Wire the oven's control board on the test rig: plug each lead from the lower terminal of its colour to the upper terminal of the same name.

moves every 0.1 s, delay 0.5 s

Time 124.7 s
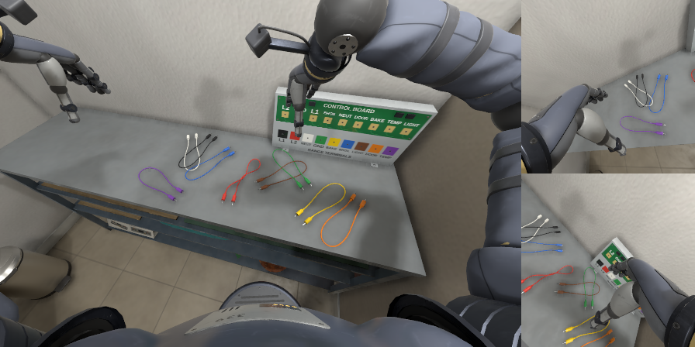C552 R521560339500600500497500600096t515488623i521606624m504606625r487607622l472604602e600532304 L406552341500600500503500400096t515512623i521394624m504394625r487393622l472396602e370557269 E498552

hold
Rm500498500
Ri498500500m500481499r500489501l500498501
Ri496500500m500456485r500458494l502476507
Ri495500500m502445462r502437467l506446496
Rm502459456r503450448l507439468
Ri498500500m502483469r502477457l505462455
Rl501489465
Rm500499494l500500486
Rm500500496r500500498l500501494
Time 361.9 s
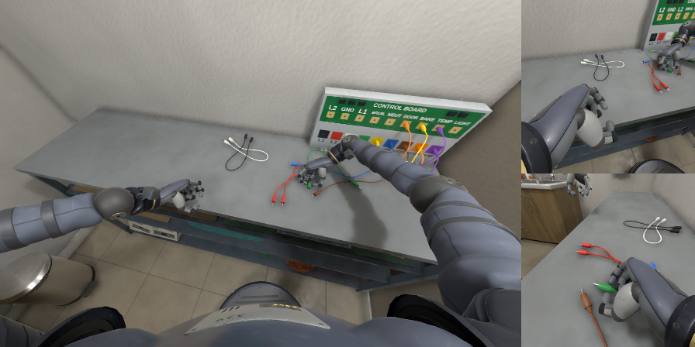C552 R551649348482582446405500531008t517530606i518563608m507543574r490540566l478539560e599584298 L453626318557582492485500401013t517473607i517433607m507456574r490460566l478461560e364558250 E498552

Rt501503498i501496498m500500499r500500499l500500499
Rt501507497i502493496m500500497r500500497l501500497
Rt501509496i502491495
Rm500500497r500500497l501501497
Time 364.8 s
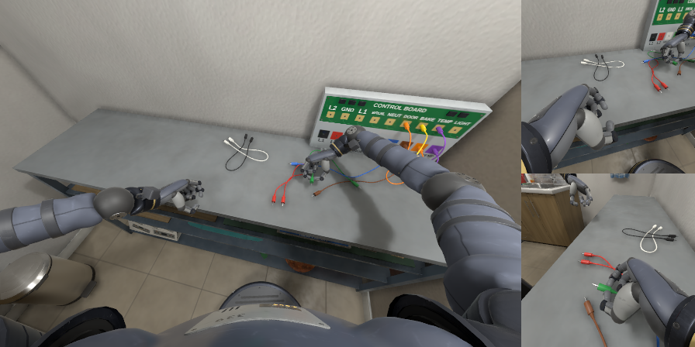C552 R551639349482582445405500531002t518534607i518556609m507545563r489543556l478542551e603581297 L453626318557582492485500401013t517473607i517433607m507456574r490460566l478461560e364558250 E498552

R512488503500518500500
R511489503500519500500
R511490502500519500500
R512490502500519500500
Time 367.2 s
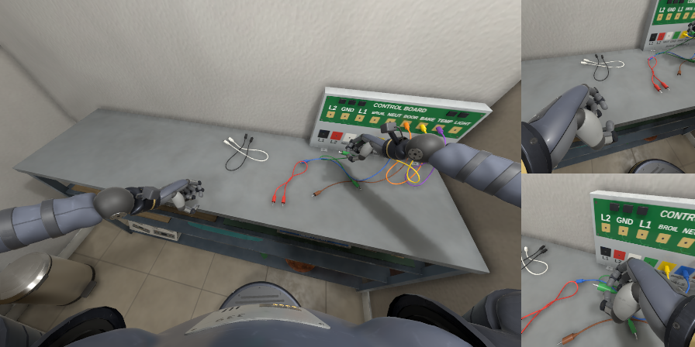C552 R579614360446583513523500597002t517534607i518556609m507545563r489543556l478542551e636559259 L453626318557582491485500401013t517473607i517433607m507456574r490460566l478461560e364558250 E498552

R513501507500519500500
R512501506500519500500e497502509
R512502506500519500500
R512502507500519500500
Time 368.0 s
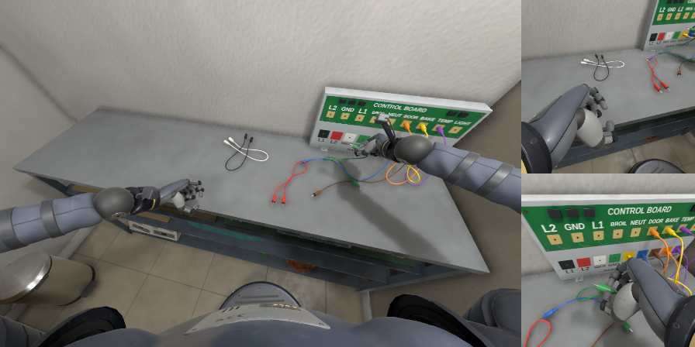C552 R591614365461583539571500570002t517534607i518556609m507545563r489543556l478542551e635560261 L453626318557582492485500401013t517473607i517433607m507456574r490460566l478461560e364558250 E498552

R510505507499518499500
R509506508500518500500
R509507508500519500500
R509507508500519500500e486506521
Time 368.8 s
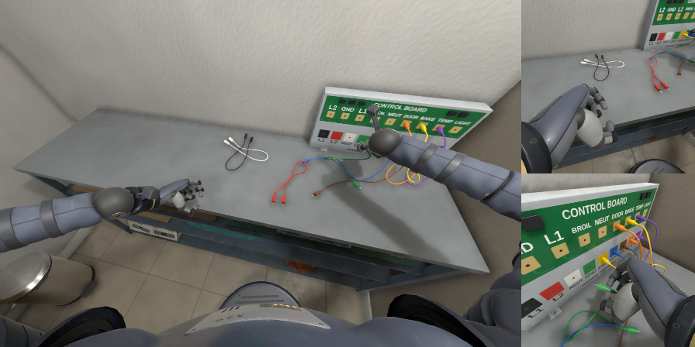C552 R601617372486583553597500525002t518534607i518556609m507545563r489543556l478542551e628567274 L453626318557582492485500401013t517473607i517433607m507456574r490460566l478461560e364558250 E498552

R510516513500514499500
R511519516500509500500
R509517514500504500500
R505512510t503518490i504482488l500500499
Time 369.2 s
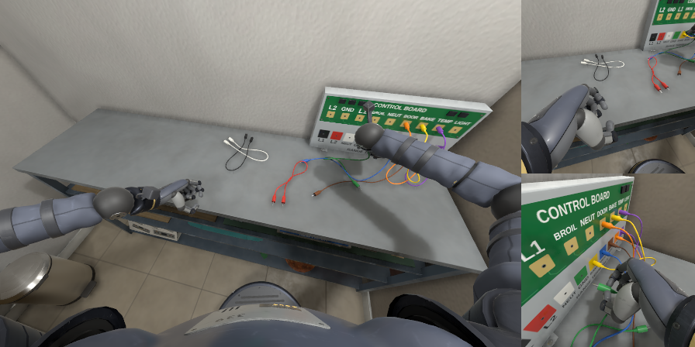C552 R606621376503584554600501494002t518534607i518556609m507545563r489543556l478542551e622570283 L453626318557582492485500401013t517473607i517433607m507456574r490460566l478461560e364558250 E498552

R502506505m500500499r500501499
Rt502515492i503485490
hold
hold
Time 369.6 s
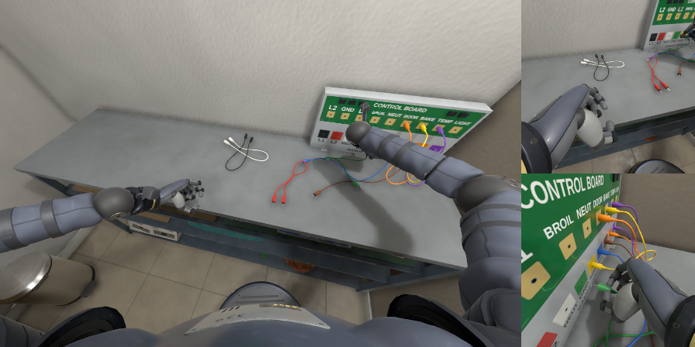C552 R611628382513584553597500476002t518534607i518556609m507545563r489543556l478542551e614575290 L453626318557582492485500401013t517473607i517433607m507456574r490460566l478461560e364558250 E498552

hold
hold
R500500503
R501501507
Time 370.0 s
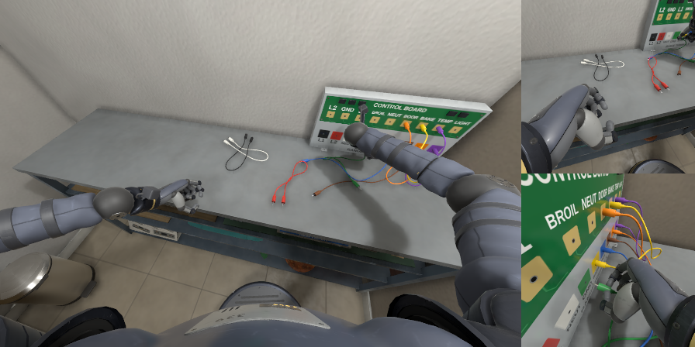C552 R612631384513584553597500476002t518534607i519556609m507545562r490543555l478542551e611576292 L453626318557582492485500401013t517473607i517433607m507456574r490460566l478461560e364558250 E498552

R501500508
R501500506
R500500505
R501500503
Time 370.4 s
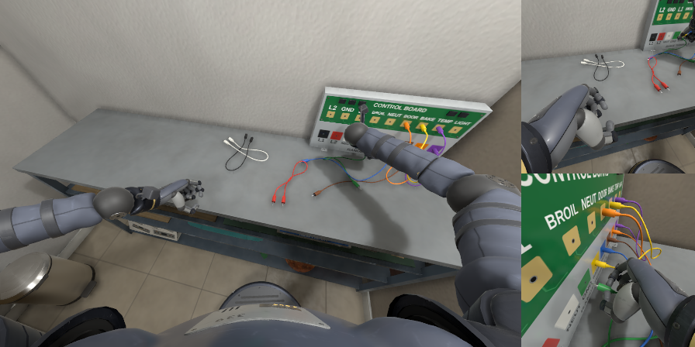C552 R612631384513584553597500476002t518534607i519556609m507545562r490543555l478542550e611576292 L453626318557582492485500401013t517473607i517433607m507456574r490460566l478461560e364558250 E498552

R501499502
hold
R500500501
hold
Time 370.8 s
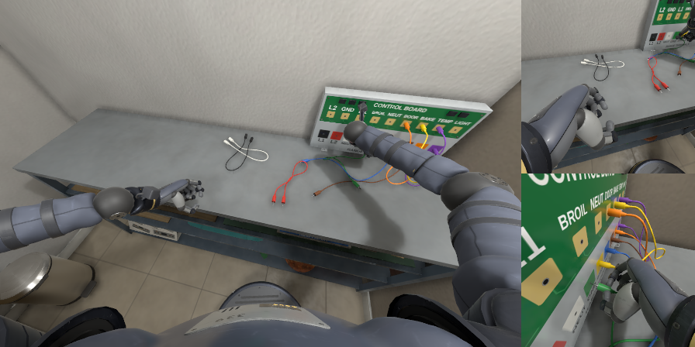C552 R612631387513584553597500476002t518534607i519556609m507545562r490543555l478542550e609576294 L453626318557582492485500401013t517473607i517433607m507456574r490460566l478461560e364558250 E498552

hold
hold
hold
hold
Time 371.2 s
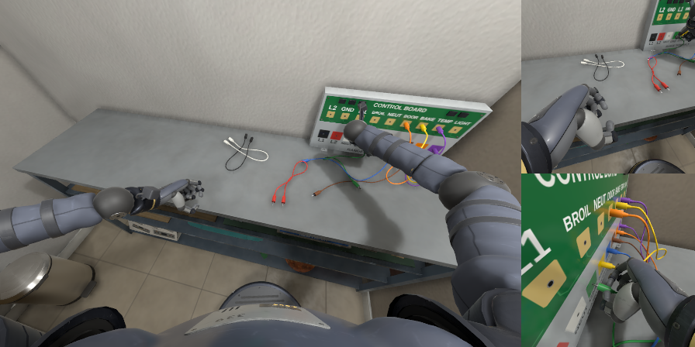C552 R612631388513584553597500476002t518534607i519556609m507545562r490543555l478542550e609577295 L453626318557582492485500401013t517473607i517433607m507456574r490460566l478461560e364558250 E498552

R500498501500501500500t502514493i502486491
R499496502500502500500t502513494i502487492e497495505
R499496504500502500500t502513493i502487491
R500496505500502500500t502515492i503485490
R501497506501503500500t502517491i503484489
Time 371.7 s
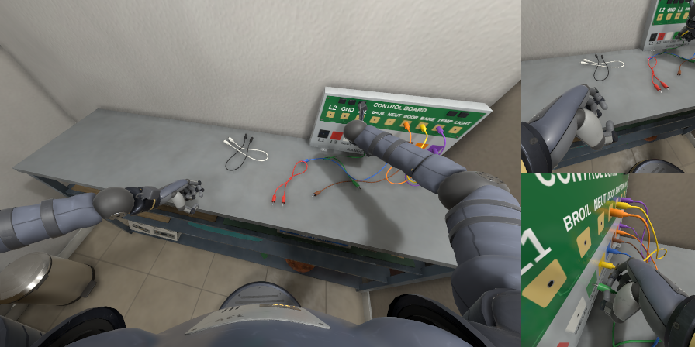C552 R612631388513584553597500476002t518534607i519556609m507545562r490543555l478542550e608577295 L453626318557582492485500401013t517473607i517433607m507456574r490460566l478461560e364558250 E498552

R501498508503503500500t503518490i504483488
R501499508504502499500t503519488i504481486
R500499508505502499500t504521488i504480485
R501500509504502499500
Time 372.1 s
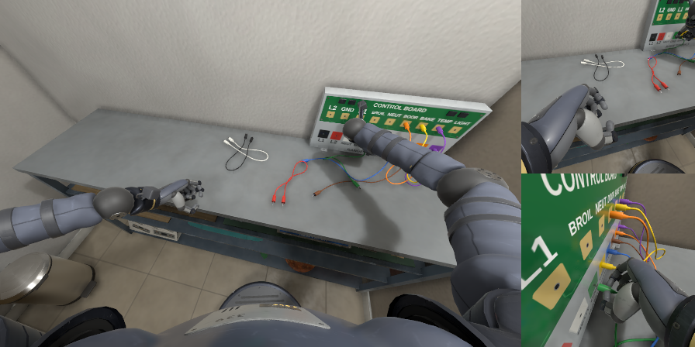C552 R612630389514584552597500474002t518534607i518556609m507545562r490543555l478542550e608575296 L453626318557582492485500401013t517473607i517433607m507456574r490460566l478461560e364558250 E498552

R501501509503502499500
R501500509
R501500508
hold
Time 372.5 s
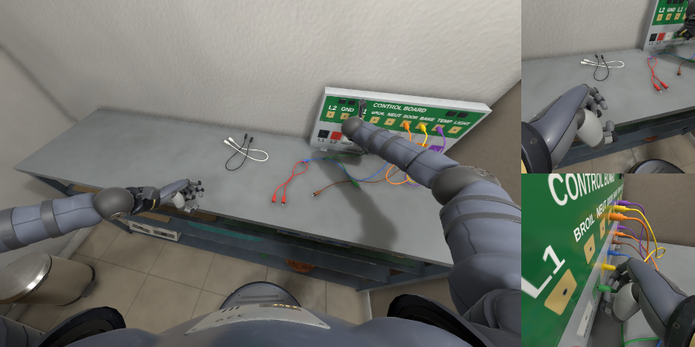C552 R613629391517582555595500470002t517534607i518557609m507545562r490543555l478542550e606576298 L453626318557582492485500401013t517473607i517433607m507456574r490460566l478461560e364558250 E498552

hold
hold
hold
hold
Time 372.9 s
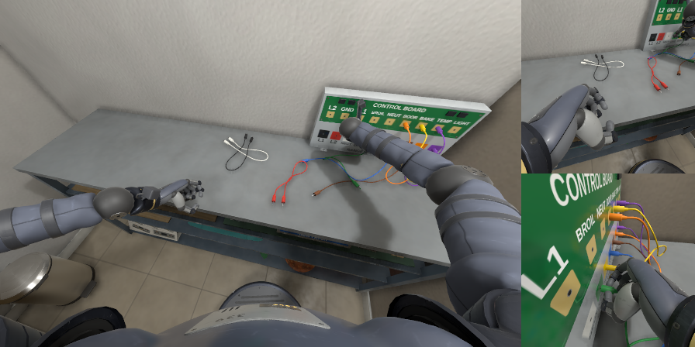C552 R613629393519580557595500468002t516534606i518557609m507545562r490543555l478542550e604577299 L453626318557582492485500401013t517473607i517433607m507456574r490460566l478461560e364558251 E498552

Rt504518490i504482488
Rt504516491i504484489
Rt503514492i503485490
Rt503513493i503486491
R499500503t503513494i503487492
R499500502t503512494m500500501
Rt503508496i502492494m500499503r500499502l501499501
Rt502501498i500501497m500499506r500498506l501499503
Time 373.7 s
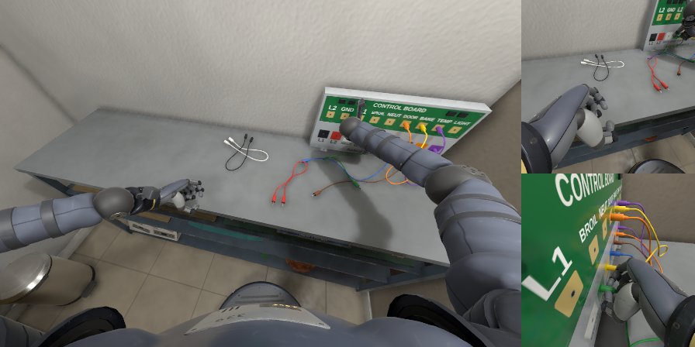C552 R613629393519580557595500468002t516534606i518557609m507545562r490543555l478542550e603576299 L453626318557582492485500401013t517473607i517433607m507456574r490460566l478461560e364558250 E498552

Rt502496501i499507499m499499509r500498509l501498508
Rt501494501i499507499m499500506r500498508l500499505
Rt501495501i499507500m500501504r500499506
Ri500502500m500500502r500500504l500500502
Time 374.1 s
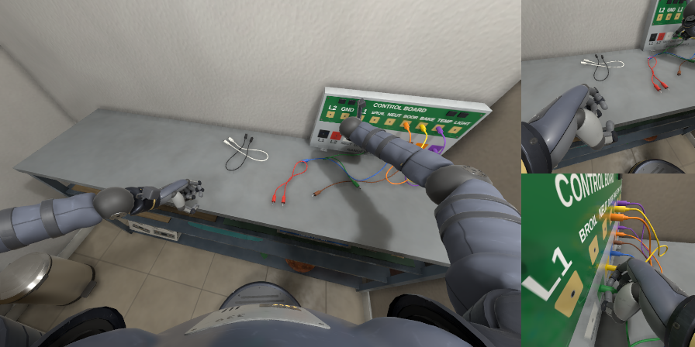C552 R613629393519579558595500468002t516534606i518557609m507545563r490543555l478542550e603576299 L453626318557582492485500401013t517473607i517433607m507456574r490460566l478461560e364558250 E498552

Rm500500502r500500503
R500499499t500498500i500501500r500500503
R497494491500499500500m500500501r500500502l501500501
R495488482500497500500m500499501
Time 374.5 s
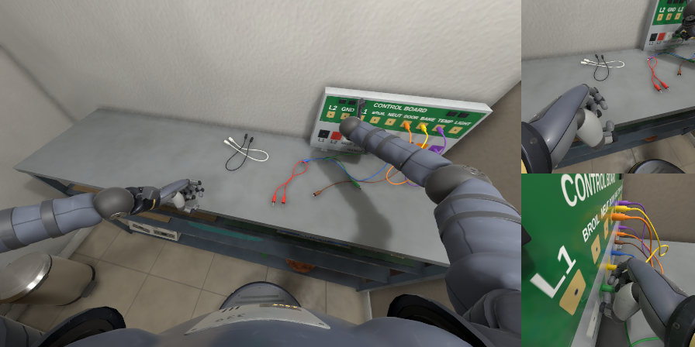C552 R613629393519579558595500468009t517530607i518564608m506544571r490540564l478540557e603576299 L453626318557582492485500401013t517473607i517433607m507456574r490460566l478461560e364558250 E498552

R493486478500491500500r500500499
R491487477500485500500r500500498
R490490479499482500500
R489493481499481500500
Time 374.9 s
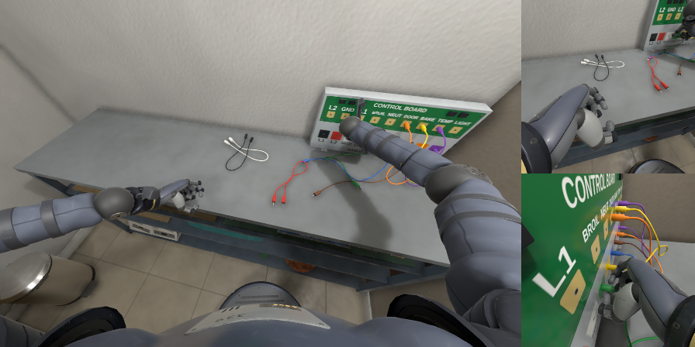C552 R612628392519580558595500468012t518528607i518566608m506544573r490540568l478540559e603576299 L453626318557582491485500401013t517473607i517433607m507456574r490460566l478461560e364558250 E498552

R489495483499481501500r500500499e523488476
R489496483500481501500
R488496484500481500500
R487498484499481500500
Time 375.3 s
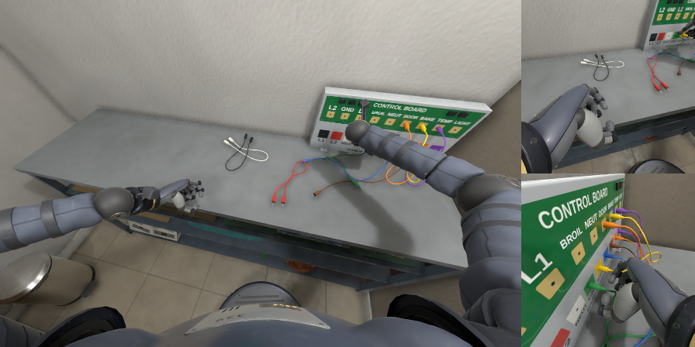C552 R608623383510580560599500484013t518527607i518567608m506543574r490540567l479540559e614574291 L453626318557582491485500401013t517473607i517433607m507456574r490460566l478461560e364558250 E498552

R487498486499481500500
R486499487500481500500
R484500489500481500500
R484500490500481500500
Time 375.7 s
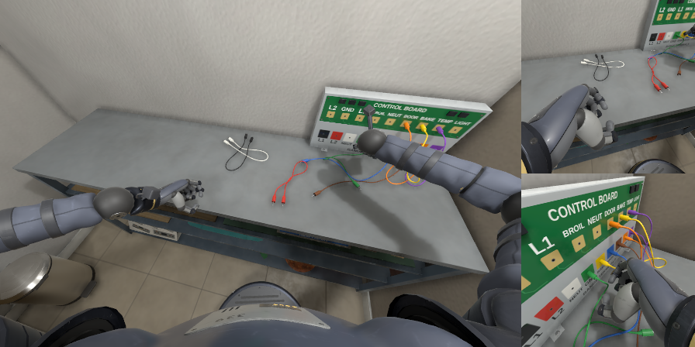C552 R603621376493580560599500512013t518527607i517567608m506543574r490540566l479540559e624570280 L453626318557582491485500401013t517473607i517433607m507456574r490460566l478461560e364558250 E498552

R483501492499481500500
R483503494499481500500
R483504496500481500500
R483504499500481500500
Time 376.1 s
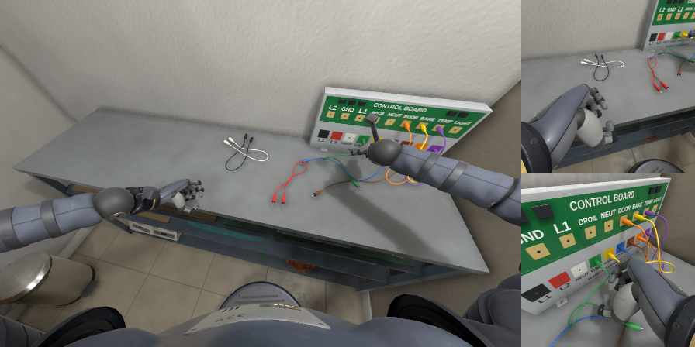C552 R597620370479580555593500536013t518527607i517567608m506543574r490540566l479540559e630567271 L453626318557582491485500401013t517473607i517433607m507456574r490460566l478461560e364558250 E498552

R482505502500481500500
R483506505500481500500e499495505
R483507507500481500500e497496509
R484507509500481500500e495499512
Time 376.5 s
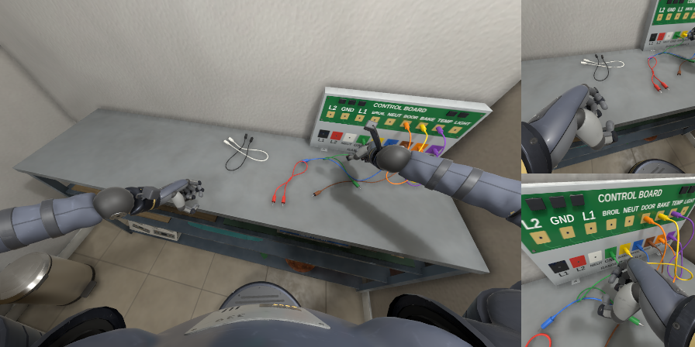C552 R588621366463581545578500563013t518527607i517567608m506543574r490540566l479540559e633565265 L453626318557582492485500401013t517473607i517433607m507456574r490460566l478461560e364558250 E498552

R484508510499481500500e494500514
R485508511500481499500
R487508512500481499500
R488509512500482499500
